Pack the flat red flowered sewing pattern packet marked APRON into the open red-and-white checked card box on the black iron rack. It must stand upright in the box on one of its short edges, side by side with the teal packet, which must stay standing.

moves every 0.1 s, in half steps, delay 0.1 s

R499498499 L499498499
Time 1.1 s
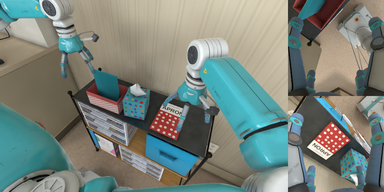C546 R537595323500600499411500545126t500427623i572500623m500572623r428500623e547553253 L435582371500600501590500456126t500573623i573500623m500427623r427500623e365540385

R500504508 L487492498
R499514523499500499500 L469482496
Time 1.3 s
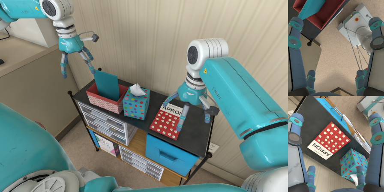C546 R537596324500600499411500545126t500427623i572500623m500572623r428500623e547553254 L434582370500600501590500456126t500573623i573500623m500427623r427500623e364540385

R499530544496502498500 L448470496
R500544562496504498500 L430462494
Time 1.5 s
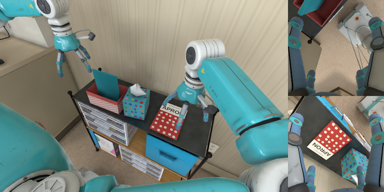C546 R538599328501600498411502545126t500427623i572500623m500572623r428500623e547555259 L429579370500600501590500456126t500573623i573500623m500427623r427500623e359538385

R502554577496504498500 L421458493
R502560585494504497500 L420456492
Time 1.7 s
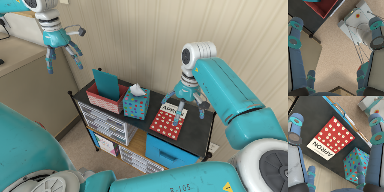C546 R538605337501600496411503546126t500427623i572500623m500572623r428500623e546558268 L421575370500600501590500456126t500573623i573500623m500427623r427500623e351537385

R501564591494504497500 L421456493
R500566592494504497500 L421458493
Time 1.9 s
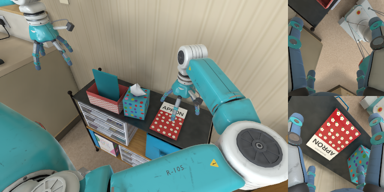C546 R538612347501600493412504548126t500427623i572500623m500572623r428500623e544563279 L412570369500600501590500456126t500573623i573500623m500427623r427500623e343535385

R500568589494504497500 L432464494
R502570585494504497500 L449472495
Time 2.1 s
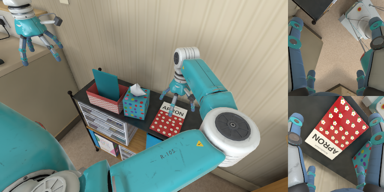C546 R538620357502600491413506549126t500427623i572500623m500572623r428500623e540567290 L404567369500600501590500456126t500573623i573500623m500427623r427500623e336534384

R502572574494504497500 L469482496
R502572555
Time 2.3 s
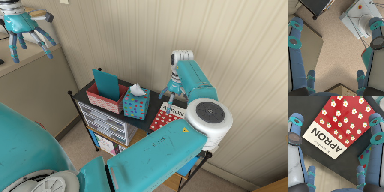C546 R539629365502599488414508550126t500427623i572500623m500572623r428500623e534572300 L401565368500600501590500456126t500573623i573500623m500427623r427500623e333534383

R501558534499502499500
R500544521499502499500
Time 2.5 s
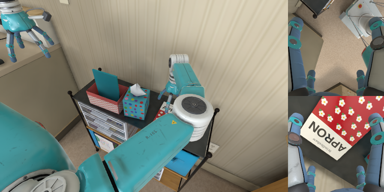C546 R539636369503599487414509551126t500427623i572500623m500572623r428500623e530576305 L400565368500600501590500456126t500573623i573500623m500427623r427500623e333534383

R499522511
R500506503
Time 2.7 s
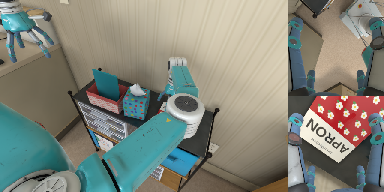C546 R539639371503599486414510551126t500427623i572500623m500572623r428500623e528577307 L400565368500600501590500456126t500573623i573500623m500427623r427500623e333534383

hold
hold
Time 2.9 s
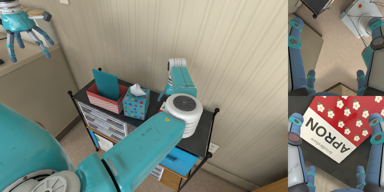C546 R539639371503599487414510551126t500427623i572500623m500572623r428500623e528577307 L400565368500600501590501456126t500573623i573500623m500427623r427500623e333534383

hold
hold
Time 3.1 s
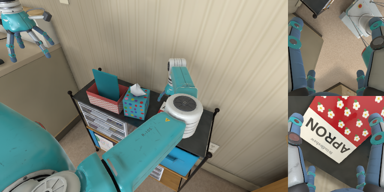C546 R539639371503599487414510551126t500427623i572500623m500572623r428500623e528577307 L400565368500600501590501456126t500573623i573500623m500427623r427500623e333534383

R499496499
R497494497 L497496497
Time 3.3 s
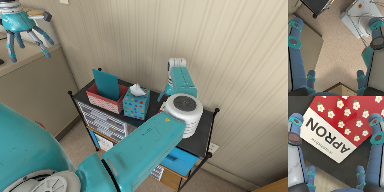C546 R539639371503599487414510551126t500427623i572500623m500572623r428500623e528577307 L400565368500600501590501456126t500573623i573500623m500427623r427500623e333534383

L497494497
R499494499
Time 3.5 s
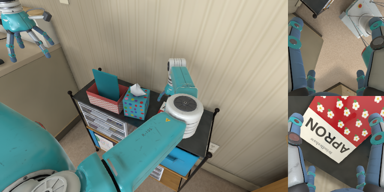C546 R539639371503599487414510551126t500427623i572500623m500572623r428500623e528577307 L400564368500600501590501456126t500573623i573500623m500427623r427500623e333534383

hold
hold
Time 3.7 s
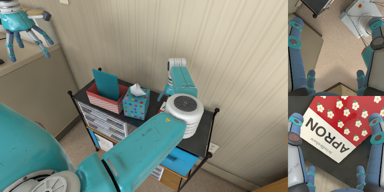C546 R539639371503599487414510551126t500427623i572500623m500572623r428500623e528577307 L400564368500600501590501456126t500573623i573500623m500427623r427500623e333534383

R502514496
R502530493 L500498497
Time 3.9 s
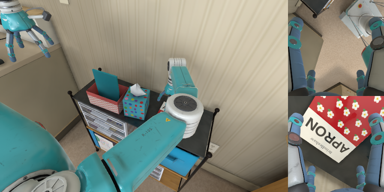C546 R539640371503599487414510551126t500427623i572500623m500572623r428500623e528578307 L400564368500600501590501456126t500573623i573500623m500427623r427500623e333534383

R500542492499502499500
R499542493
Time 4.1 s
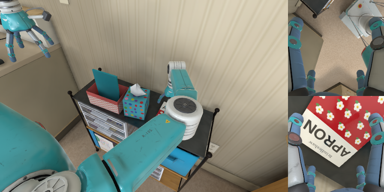C546 R539644370503599487415510551126t500427623i572500623m500572623r428500623e528579307 L400564368500600501590501456126t500573623i573500623m500427623r427500623e333534383

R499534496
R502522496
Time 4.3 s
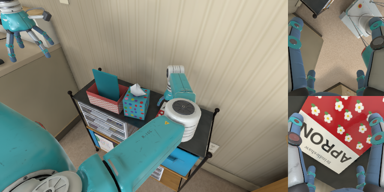C546 R539649369504599486415510552126t500427623i572500623m500572623r428500623e527582307 L400564368500600501590501456126t500573623i573500623m500427623r427500623e333534383

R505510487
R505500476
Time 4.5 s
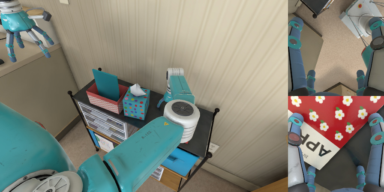C546 R539651368504599486415510552126t500427623i572500623m500573623r427500623e528583306 L400564368500600501590501456126t500573623i573500623m500427623r427500623e333534383

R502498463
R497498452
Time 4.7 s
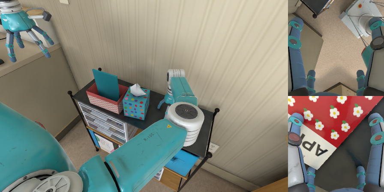C546 R540651365504599486415510552126t500427623i572500623m500574623r427500623e531583302 L400564368500600501590501456126t500573623i573500623m500427623r427500623e333534383

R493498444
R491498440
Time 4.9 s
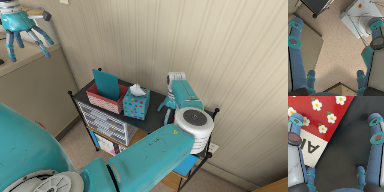C546 R539651359504599487415510552126t500427623i572500623m500574623r426500623e536582296 L400564368500600501590501456126t500573623i573500623m500427623r427500623e333534383

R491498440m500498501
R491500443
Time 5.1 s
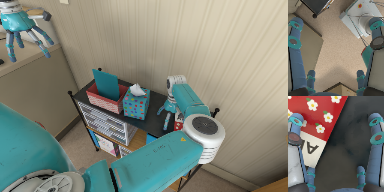C546 R538651353504599487415510552126t500427623i572500623m500574623r426500623e540581290 L400564368500600501590501456126t500573623i573500623m500427623r427500623e333534383

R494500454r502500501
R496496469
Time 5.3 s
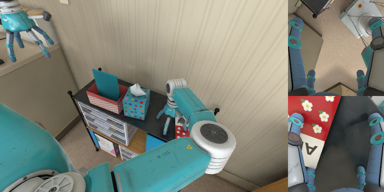C546 R537651348504599487415510552126t500427623i572500623m500574623r426500622e542580285 L400564368500600501590500456126t500573623i573500623m500427623r427500623e333534383

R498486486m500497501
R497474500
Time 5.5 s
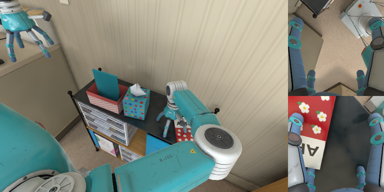C546 R537650346504599486415510551126t500427623i572500623m500573623r426500623e542580284 L400564368500600501590501456126t500573623i573500623m500427623r427500623e333534383

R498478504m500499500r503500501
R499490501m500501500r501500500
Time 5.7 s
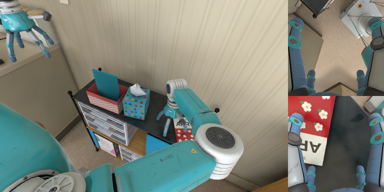C546 R537648346504599486415510552126t500427623i572500623m500571624r428500623e543579284 L400564368500600501590501456126t500573623i573500623m500427623r427500623e333534383

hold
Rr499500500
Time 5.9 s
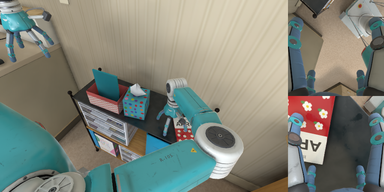C546 R537647346504599486415510552126t500427623i572500623m500572623r429500624e543579284 L400564368500600501590501456126t500573623i573500623m500427623r427500623e333534383

R500494500501498501500
R506488497503488503500r499500500
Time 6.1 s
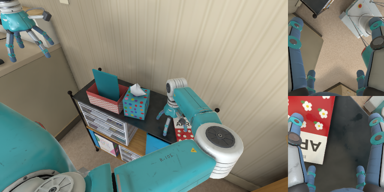C546 R537647346504599486415510551126t500427623i572500623m500573623r428500623e543579284 L400564368500600501590501456126t500573623i573500623m500427623r427500623e333534383

R513482496504476504500
R520482495504468504500
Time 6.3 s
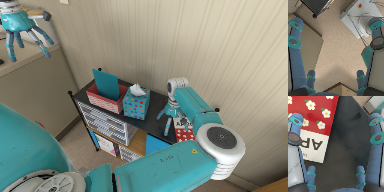C546 R538646346503599488410508544126t500427623i572500623m500573623r427500623e543578283 L400564368500600501590501456126t500573623i573500623m500427623r427500623e333534383

R526484496505466506500
R531488493505464506500
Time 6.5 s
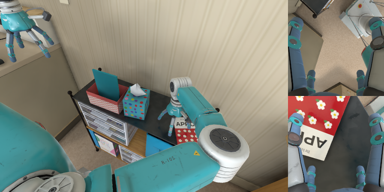C546 R540644346503599489406506535126t500427623i572500623m500573623r427500623e544577282 L400564368500600501590501456126t500573623i573500623m500427623r427500623e333534383

R534490493505462506500
R534492493505464506500
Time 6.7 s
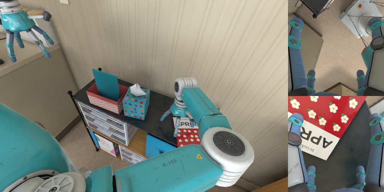C546 R544644345501600492402503522126t500427623i572500623m500573624r427500623e544577280 L400564368500600501590501456126t500573623i573500623m500427623r427500623e333534383

R534492493504464507500
R533492494504464507500
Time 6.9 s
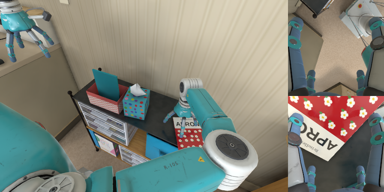C546 R548643345499600494400499505126t500427623i572500623m500573624r427500623e545576277 L400564368500600501590501456126t500573623i573500623m500427623r427500623e333534383

R534492496505464506500
R536496495505462506500
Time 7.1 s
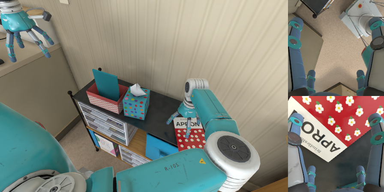C546 R551642345498600495400497494126t500427623i572500623m500573624r427500623e545576277 L400564368500600501590501456126t500573623i573500623m500427623r427500623e333534383

R534498493505462506500
R531500493505464506500
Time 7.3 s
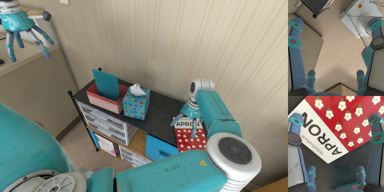C546 R555642344496600496402495480126t500427623i572500623m500573624r427500623e546577276 L400564368500600501590501456126t500573623i573500623m500427623r427500623e333534383

R530500494505464506500
R531500496507464507500
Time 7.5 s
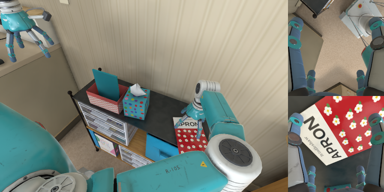C546 R559643344494600498406493467126t500427623i572500623m500573624r427500623e546577276 L400564368500600501590501456126t500573623i573500623m500427623r427500623e333534383

R533502494507462507500
R531502493505462506500
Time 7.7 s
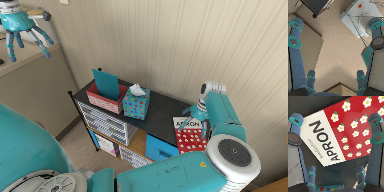C546 R562643343491600499411492454126t500427623i572500623m500573624r427500623e546578276 L400564368500600501590501456126t500573623i573500623m500427623r427500623e333534383

R529504496504464504500
R520514498504468504500
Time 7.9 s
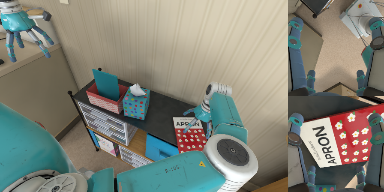C546 R566644343489599500419491442126t500427623i572500623m500573624r427500623e545579277 L400564368500600501590501456126t500573623i573500623m500427623r427500623e333534383

R511524498504474504500
R504528496503482503500
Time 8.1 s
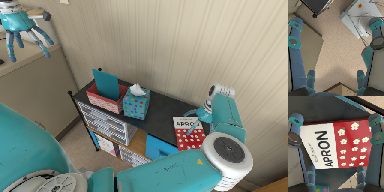C546 R568647343486599500428490431126t500427623i572500623m500573624r427500623e544581279 L400564368500600501590501456126t500573623i573500623m500427623r427500623e333534383

R499526499503490500500
R486514499
